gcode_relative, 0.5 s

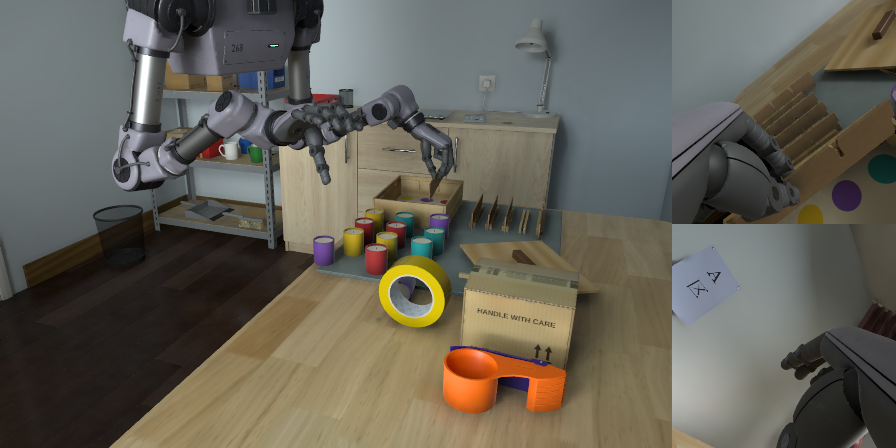R 474 -245 295, 80 -29 -53, 53 -7 84, 96, tips 15 -12 123, 26 105 124, 5 106 125, -16 106 122, -40 102 103. L 406 318 118, 8 2 -100, -98 -18 -8, 0, tips 15 -42 124, 21 -55 125, 5 -54 125, -12 -42 56, -28 -39 51. Base. Camera 979 -981 496, -54 77 -35, 82 57 -2

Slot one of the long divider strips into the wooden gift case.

T2 G91 G1 X-8.4 Y-1.9 Z-1.2 A0.0 B0.0 C0.0 S0.2
